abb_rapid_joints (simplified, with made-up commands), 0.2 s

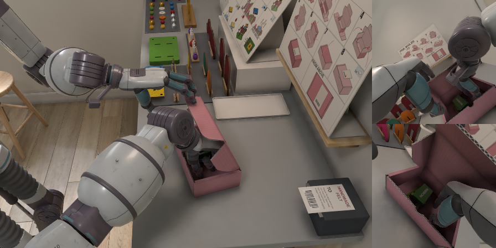R joints 42 31 -52 104 27 -70 24, 631 -54 27, -3 -10 -99, 88 47 -7, 7, tips 21 45 154, 22 89 156, 8 54 93. L joints 18 24 -42 132 -29 -74 50, 558 48 186, 55 3 -84, -84 -1 -55, 87, tips 21 -4 153, 30 -111 155, 6 -111 154. Torso joints 554. Base. Camera 554 -675 775, 3 74 -67, 100 -7 -2
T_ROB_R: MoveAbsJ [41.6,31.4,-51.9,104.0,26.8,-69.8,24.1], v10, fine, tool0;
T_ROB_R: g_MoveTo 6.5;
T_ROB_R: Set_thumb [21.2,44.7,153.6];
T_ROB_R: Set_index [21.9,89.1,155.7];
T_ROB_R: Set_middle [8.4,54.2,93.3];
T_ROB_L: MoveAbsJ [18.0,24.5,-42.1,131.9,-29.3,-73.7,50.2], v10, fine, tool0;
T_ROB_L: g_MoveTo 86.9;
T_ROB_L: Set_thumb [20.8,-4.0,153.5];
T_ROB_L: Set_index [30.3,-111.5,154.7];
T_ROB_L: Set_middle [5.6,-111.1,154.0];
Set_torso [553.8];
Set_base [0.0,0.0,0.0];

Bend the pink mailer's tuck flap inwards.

T_ROB_R: MoveAbsJ [42.6,30.7,-52.5,102.0,28.6,-72.2,23.2], v80, fine, tool0;
T_ROB_R: g_MoveTo 0.0;
T_ROB_R: Set_thumb [21.4,44.4,153.5];
T_ROB_R: Set_index [24.4,71.0,154.1];
T_ROB_R: Set_middle [8.3,54.3,92.6];
T_ROB_L: MoveAbsJ [22.9,22.7,-40.8,134.8,-21.3,-83.1,44.7], v150, fine, tool0;
T_ROB_L: g_MoveTo 84.0;
T_ROB_L: Set_thumb [20.9,-4.1,153.5];
T_ROB_L: Set_index [30.3,-106.5,155.0];
T_ROB_L: Set_middle [6.0,-110.9,154.9];
Set_torso [551.8];
Set_base [0.1,0.0,0.0];
